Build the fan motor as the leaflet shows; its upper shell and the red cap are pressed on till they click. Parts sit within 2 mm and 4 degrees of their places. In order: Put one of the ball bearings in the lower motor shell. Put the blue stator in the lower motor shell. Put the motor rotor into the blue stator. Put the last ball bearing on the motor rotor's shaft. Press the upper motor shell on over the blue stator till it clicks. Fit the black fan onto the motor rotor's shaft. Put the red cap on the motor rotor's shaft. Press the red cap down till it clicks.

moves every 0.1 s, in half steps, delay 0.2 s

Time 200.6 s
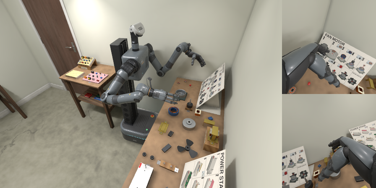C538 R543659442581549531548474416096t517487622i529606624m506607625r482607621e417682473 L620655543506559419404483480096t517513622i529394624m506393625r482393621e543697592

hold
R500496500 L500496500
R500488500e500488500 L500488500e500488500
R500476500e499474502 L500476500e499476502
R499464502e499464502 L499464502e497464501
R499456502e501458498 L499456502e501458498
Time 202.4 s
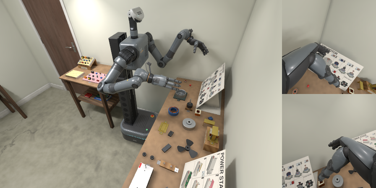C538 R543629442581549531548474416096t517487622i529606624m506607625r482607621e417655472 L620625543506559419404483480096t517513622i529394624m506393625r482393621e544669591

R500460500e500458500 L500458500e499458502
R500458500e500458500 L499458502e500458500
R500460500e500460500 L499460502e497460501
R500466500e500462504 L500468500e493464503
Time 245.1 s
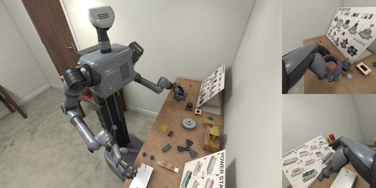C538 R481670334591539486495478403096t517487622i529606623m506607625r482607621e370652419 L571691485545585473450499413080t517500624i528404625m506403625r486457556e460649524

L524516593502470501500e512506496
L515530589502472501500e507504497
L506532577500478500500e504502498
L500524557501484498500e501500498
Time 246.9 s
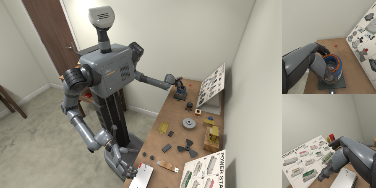C538 R481670334591539486494478403096t517487622i529606623m506607625r482607621e370652419 L580699516550586489481499402081t516500624i528404625m506403625r486457556e465652523

L497520501
L496524500
L497518498
L498516499
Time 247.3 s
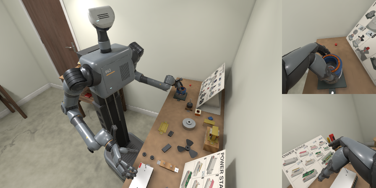C538 R481670334591539486494478403096t517487622i529606623m506607625r482607621e370652419 L580702516550586490481499402081t518501624i528404625m506403625r486457556e465652522

L498512499
L497506501
hold
hold
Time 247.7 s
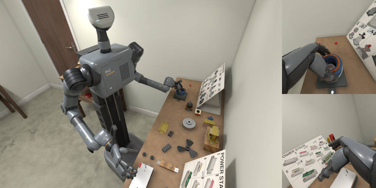C538 R481670334591539486494478403096t517487622i529606623m506607625r482607621e370652419 L579706516551586489481499402080t518501624i528404625m506403625r486457556e465653521

L501496498502500501500t502472500
hold
hold
hold
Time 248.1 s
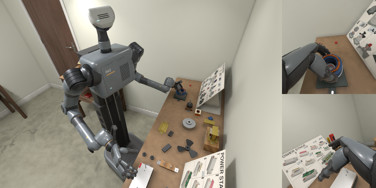C538 R481670334591539486495478403096t517487622i529606623m506607625r482607621e370652419 L580707516550586490481500402080t517501624i528404625m506403625r486457556e465653521

hold
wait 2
L500496500
hold
hold
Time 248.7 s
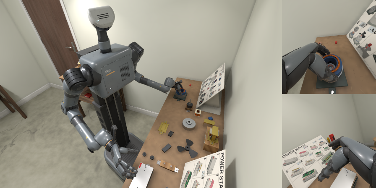C538 R481670334591539486494478403096t517487622i529606623m506607625r482607621e370652419 L580707516550586490481500402080t517501624i528404625m506403625r486457556e465653521

L498500499t503479501i499512501m499509500
Lt501493501i500504501m500503500
Lt500501500i500499500m500499500
Li500499500m500499500
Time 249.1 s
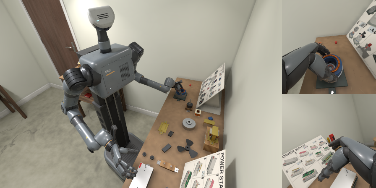C538 R481670334591539486494478403096t517487622i529606623m506607625r482607621e370652419 L580707516550586490481500402081t516501624i528404625m506403625r486457556e465653521

Lt500501500i500498500m500498500
L499502502t501502500i500497500m500498500
Lt501506499i500497500m500495500r500501502
Li500496499r500501505
Li500497500r500501505
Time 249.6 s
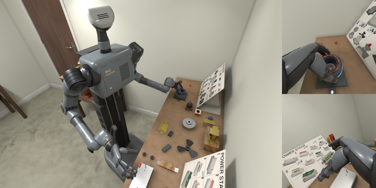C538 R481670334591539486494478403096t517487622i529606623m506607625r482607621e370652419 L580707516550586490481500402087t516504624i528401625m506400624r486457556e465653521

Lt500502500r500501505
Lr500501505
Lr500501505
L498496499t500501500i500499500m500499500e500496507
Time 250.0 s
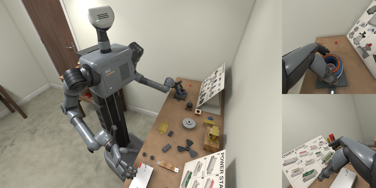C538 R481670334591539486494478403096t517487622i529606623m506607625r482607621e370652419 L580707516550586490481499402096t517509623i529396624m506396625r487458562e465653521

L490478501t500503499i500497499m500497500e491490511
L481458504m500497500e478486512
L470438507e468482513
L467428508e468472525
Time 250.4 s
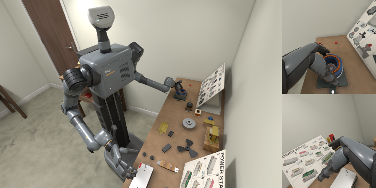C538 R481670334591539486494478403096t517487622i529606623m506607625r482607621e370652419 L579705516550586490481500402096t516511622i529396624m506395625r487459566e464652522

L471436505e476470527
L479452503e482480517
L489476503
L497492501
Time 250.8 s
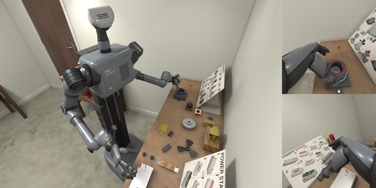C538 R480670334591539486494478403096t517487622i529606623m506607625r482607621e370651419 L572691518550586490481500402096t516513622i529394623m506393625r487459567e458647527

hold
hold
hold
hold
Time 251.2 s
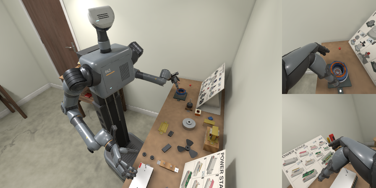C538 R481670334591539486494478403096t517487622i529606623m506607625r482607621e370652419 L571688518550586490481500402096t516513622i529394623m506393625r487459567e457646527

hold
L506498483504508505500t500495502i499505501m500506500
L513496464509516508500t500489502i499511501m500511500
L520494449512522510500t500489501i499511501m500512500
L523496441513526513500t500489500i499512500m500512500e549508512
L523496441515526514500t500489500i499512500m500512500e555508513
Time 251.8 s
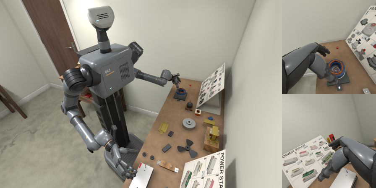C538 R481670334591539486494478403096t517487622i529606623m506607625r482607621e370652419 L573687513546588490474503404087t517505624i528403625m506401625r487459567e460647528

L523494441515526514500t500488500i499511500m500512500
L521494440515528514500t500486500i499511500m500512500
L522494438515528514500t500488500i499511500m500512500
L522494438515526514500t500490500i500505500m500505500
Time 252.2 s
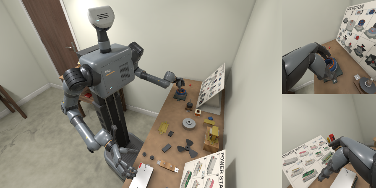C538 R481670334591539486494478403096t517487622i529606623m506607625r482607621e370652419 L577686500535593493455510412058t517491624i527417625m506416625r487459567e471649530

L522494438515526514500t500498500i500505500m500505500e563506494
L522494438513528513500t500498500e564504493
L523496441514526511500t500497499i500504499m500503499e560506488
L518496448512524510500t501485497i499508498m500508498r500500498
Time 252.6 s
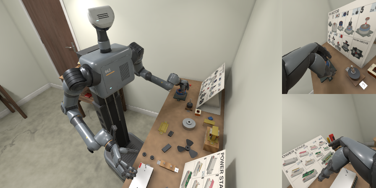C538 R481670334591539486494478403096t517487622i529606623m506607625r482607621e370652419 L582685487524597498437514424040t517481624i526425625m506425625r487459567e484652528

L514496459511518509500t500498500i500501500m500501500r500501500
L508498476506510506500t500503501i500498501m500498501r500500501
Lr500500501
Li500498500
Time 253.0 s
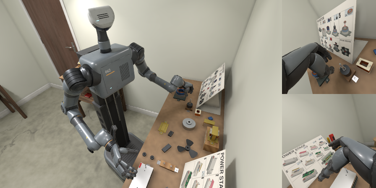C538 R481670334591539486494478403096t517487622i529606623m506607625r482607621e370652419 L585685476517599504425515436028t517474623i526430624m506430624r487460566e496653525

hold
hold
hold
hold
L507514493
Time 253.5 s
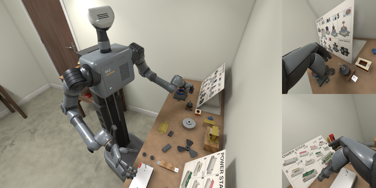C538 R481670334591539486494478403096t517487622i529606623m506607625r482607621e370652419 L585685476516599504424515436036t517479624i526427624m506427625r487460567e497653524

L516530486
L520542484
L520546487
L514544492
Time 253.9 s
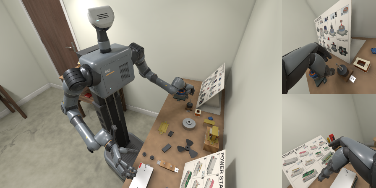C538 R481670334591539486494478403096t517487622i529606623m506607625r482607621e370652419 L588689474516599504424515436036t517479624i526427624m506427625r487460567e498654523

L508540498e504500498
L504536500
L506532501
L504520500
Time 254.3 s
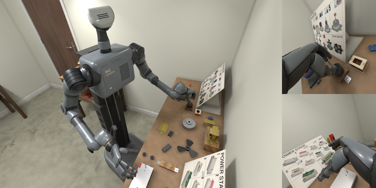C538 R481670334591539486494478403096t517487622i529606623m506607625r482607621e370652419 L590698473516599504424515436036t517479624i526427624m506427625r487460567e499655520

hold
hold
hold
hold
hold
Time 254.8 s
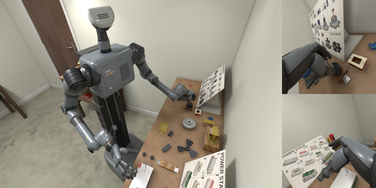C538 R481670334591539486494478403096t517487622i529606623m506607625r482607621e370652419 L591702473516599504424515436036t517479624i526427624m506427625r487460567e499655519

hold
Lt500494500i500504500m500505500
hold
Lt500494500i500504500m500505500
Lt500495500i500504500m500505500
Lt500496500i500504500m500505500
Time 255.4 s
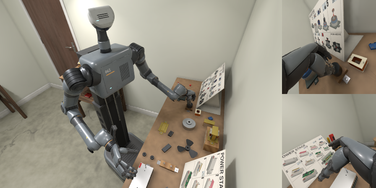C538 R481670334591539486494478403096t517487622i529606623m506607625r482607621e370652419 L591702473516599504424515436029t517475624i526430624m506430625r487460567e499655520

Lt500495500i500504500m500505500
Lt500495500i500504500m500505500
Lt500495500i500504500m500505500
Lt500500499i500505500m500505500
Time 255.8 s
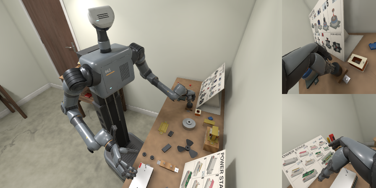C538 R481670334591539486494478403096t517487622i529606623m506607625r482607621e370652419 L591702473516599504424515436018t517470624i525435625m506436625r487460567e499655520

Lt500501499i500505500m500505500
Li500505500m500505500
L500500500i500505500m500506500
Li500505500m500505500
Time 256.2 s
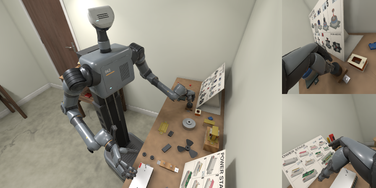C538 R481670334591539486494478403096t517487622i529606623m506607625r482607621e370652419 L591702473516599504424515436011t517469623i525440625m506442625r487460567e499655519

Li500505500
Lt500495499i500502499m500503498
Lt501487496i500506497m500506496r500500497
Lt502480494i499509496m500509495
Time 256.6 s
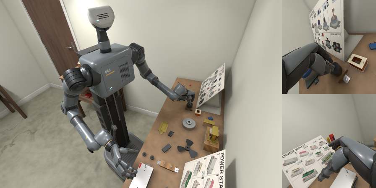C538 R481670334591539486494478403096t517487622i529606623m506607625r482607621e370652419 L591702473516599504424515436006t517469623i524445625m506448625r487460567e499655519

Li499509496r500500497
L500492500t502481494i499510496m500508496r500500497
L500480500t502481493i499512495r500500497
L502470501t502480493i499514495m500507497r500500497
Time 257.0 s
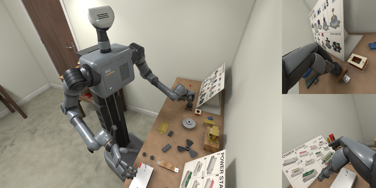C538 R481670334591539486494478403096t517487622i529606623m506607625r482607621e370652419 L591702473516599504424515436000t517465623i524446624m506452623r487460563e499655519

L500466500t502478491i499516493m500507496r500500497
L497462501t503476490i499518492m500507496
L498460499t503475489i498520491m500506497r500499497
L500470500m500505498
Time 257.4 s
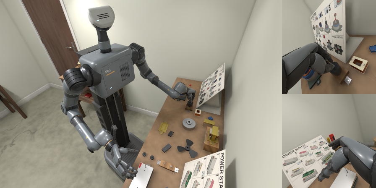C538 R481670334591539486494478403096t517487622i529606623m506607625r482607621e370652419 L591696473516599504424515436000t517464622i524445625m506455621r487460559e499655520

L500484500e506496506
Lr500499499
hold
hold
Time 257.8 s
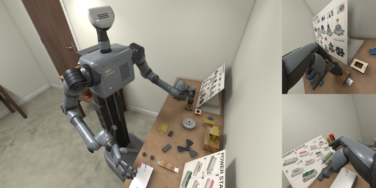C538 R481670334591539486494478403096t517487622i529606623m506607625r482607621e370652419 L591692473516599504424515436000t517463622i524445625m506456622r487459557e500654520

L496478514t503474489i498521491m500504499r500499500
L492456528500498500500
L487434546501494498500
L483420558501492498500
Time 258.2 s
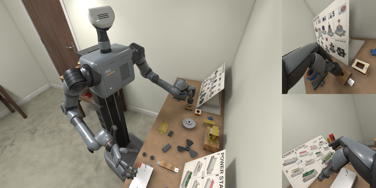C538 R481670334591539486494478403096t517487622i529606623m506607625r482607621e370652419 L591689475516599504424515436000t517463623i524445625m506456622r486457557e500654521

L480420570501490498500e477478537
L479434579501490498500e469476542
L477464589501490498500i498522490m500503499e450476542
L474498595501488498500e434476537
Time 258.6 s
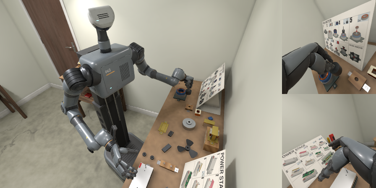C538 R481670334591539486494478403096t517487622i529606623m506607625r482607621e370651419 L587673489517598505429516432000t517463623i524445626m506457623r486457557e496650528

L474530590501488498500e430478529
L479548579501490498500e435482521
L483548560501494498500e452486512
L488536542501496498500e467490508
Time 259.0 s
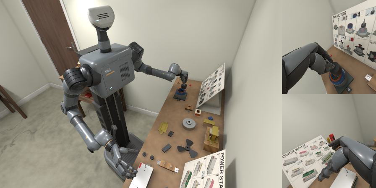C538 R481670334591539486495478403096t517487622i529606623m506607625r482607621e370651419 L582676508518598506434517426000t517463623i524445626m506457623r486457557e483645536

L494518520e485496502
L497504505i498523489m500501499e496498500
hold
hold
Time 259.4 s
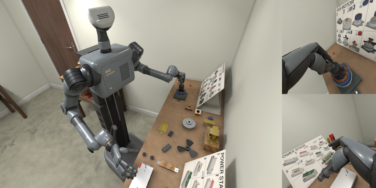C538 R481670334591539486495478403096t517487622i529606623m506607625r482607621e370652419 L580682516518598507436517425000t517463623i524445626m506457623r486457557e475643538

hold
hold
hold
L500514500
L500532500
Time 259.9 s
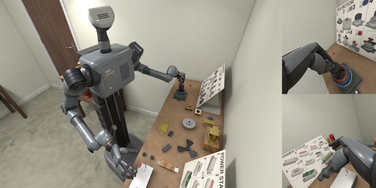C538 R481670334591539486494478403096t517487622i529606623m506607625r482607621e370652419 L580683516518598507436517425000t517463623i524445626m506456623r486457557e475643538

L500534500
L498526499m500501500
L498522499
L498520499e503502499
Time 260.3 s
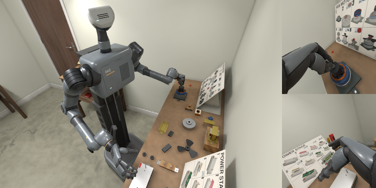C538 R481670334591539486494478403096t517487622i529606623m506607625r482607621e370652419 L580688516518598507436517425000t517463623i524445626m506456623r486457557e475644536

L499518497e504500500
L500518500e501502498
L500518500e500504496
L498518499i498524488m500500501e500504496
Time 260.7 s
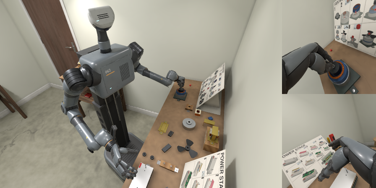C538 R481670334591539486494478403096t517487622i529606623m506607625r482607621e370652419 L580694516518598507436517425000t517463623i524445626m506456623r486457557e475645536

L498510499e501502498
hold
hold
hold
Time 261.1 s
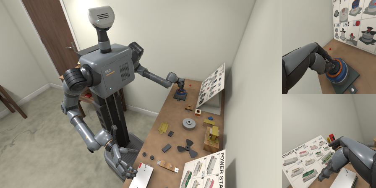C538 R481670334591539486495478403096t517487622i529606623m506607625r482607621e370652419 L580697516518598507436518425000t517463623i524445626m506456623r486457557e475645535

L500500500t503480492i499518492m500499500
Lt501493498i499506498m500499500
Lt500501500i500499500
Lt500501500i500499500
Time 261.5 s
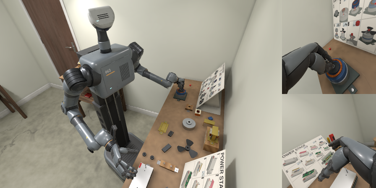C538 R481670334591539486494478403096t517487622i529606623m506607625r482607621e370652419 L580698516518598507436518425000t517463623i524445626m506456623r486457557e475645535

Lt500502500i500499500m500498501
Lt500502499i500499499m500497500
Lt499506500i501495499m500490501r500501501
Lt499511500i501489498m500476501r500501505
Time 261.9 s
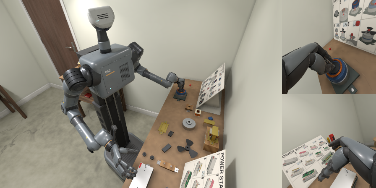C538 R481670334591539486494478403096t517487622i529606623m506607625r482607621e370652419 L580697516519598507436518425000t517465623i524442626m506456623r486457557e475645535

Lt500509501i501489498m500473500r500503507
Lt500505501i501495500m500481500r500502507
Lt500499500m500496500r500501505
Lt500498500i500502501m500504501
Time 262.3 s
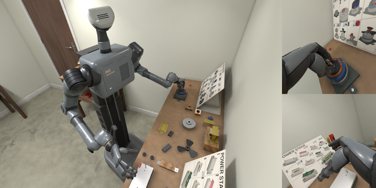C538 R481670334591539486494478403096t517487622i529606623m506607625r482607621e370652419 L580697516518598507436518425024t516474623i525433624m506435624r487459561e475645535

L499496502t500503500i500497500m500500501r500500502
L495482504t500505500i500495499m500497500
L490466508t500505500i500495500m500496500
L485450512
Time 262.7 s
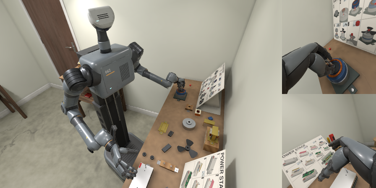C538 R481670334591539486494478403096t517487622i529606623m506607625r482607621e370652419 L580697516518598507436518425027t517474623i525432625m506431624r487460566e475645535

L482440514e482478517
L482446514e485478517
L488460511e488484511
L493480507e494492506
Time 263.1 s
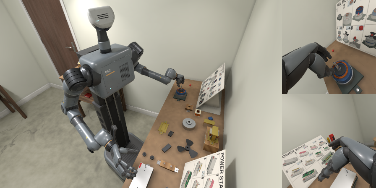C538 R481670334591539486494478403096t517487622i529606623m506607625r482607621e370652419 L577687519518598507436517425036t517479623i526427625m506427624r487460567e471642538

L499494502e499498502
Le501500498
hold
hold
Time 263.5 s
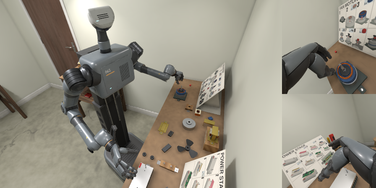C538 R481670334591539486495478403096t517487622i529606623m506607625r482607621e370652419 L576682520518598507436517425036t517479623i526427625m506427624r487460567e469640540

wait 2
Lt500501500i500499500m500501500
Lt500508502i501491502m500508496
Lt500520501i502479501m500521480
Lt500528499i502473499m500527462
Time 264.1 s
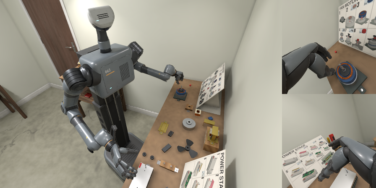C538 R481670334591539486494478403096t517487622i529606623m506607625r482607621e370652419 L576682520518598507436518425036t517479623i526426625m506427624r487460567e469640539

Lt500525497i502478497m500519458
hold
Lm500501489
Lm500500496
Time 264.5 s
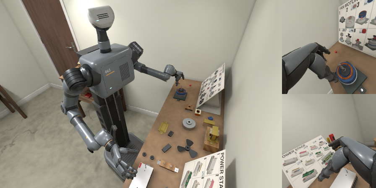C538 R481670334591539486494478403096t517487622i529606623m506607625r482607621e370652419 L576682520518598507436518425063t516506624i529399625m506455587r487460567e469640539

Lt501501500
L504498512497496501500t500496501i499505501m500500499
L513496532497494501500t500490501i499511501
L526494556494490501500t500486502i499512501
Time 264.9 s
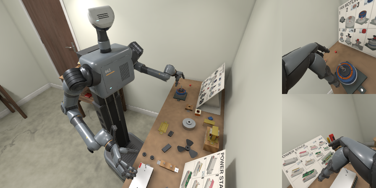C538 R481670334591539486494478403096t517487622i529606623m506607625r482607621e370652419 L576682520518598507436517425071t517513622i529395624m506456575r487460567e469640539

L536492579493486500500t500488501i499512496e518494509
L539496593491484499500i499512491e521492511
L536504601491482499500i499512485e522496509
L527518600490480501500t500499496i499510488e521502504
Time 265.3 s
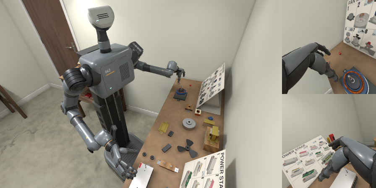C538 R481670334591539486494478403096t517487622i529606623m506607625r482607621e370652419 L582681534517598504443513419047t517498626i527412623m506456575r487460567e472640540

L516534595490478501500t500494491i500503493e517504499
L504554588491478499500t501489484i500502498
L492570577493480500500t500490486
L482580567493482500500t500489499i499509498m500500499r500500499
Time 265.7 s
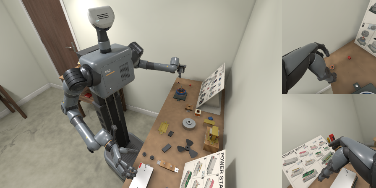C538 R481670334591539486494478403096t517487622i529606623m506607625r482607621e370652419 L587686555517599498457506410036t517492619i527423609m506456575r487460567e476639541

L477584556493482500500t500504503i500501500m500500501r500499500
L475576543493484500500t500499499i500502500m500501500r500499500e500512488
L481558531496488500500t501488493i499509497m500500498r500500498
L487536520497492501500t500502497i500497500m500500499r500501500
